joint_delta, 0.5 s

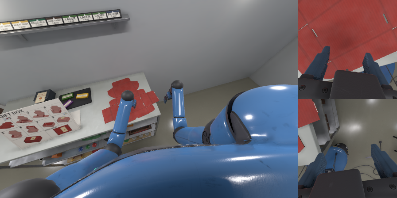R joints 17 8 103 1 -105 -20, 480 -336 101, 10 -2 -100, 4 -100 2, 94. L joints -29 14 98 -10 -99 -7, 518 12 126, 27 3 -96, -53 -83 -18, 70. Torso joints 814. Base. Head -17 58. Camera 96 -19 846, 51 -16 -85, -29 -96 0

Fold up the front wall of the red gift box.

R336561396501595641500 L356273640351630355500 B500500500
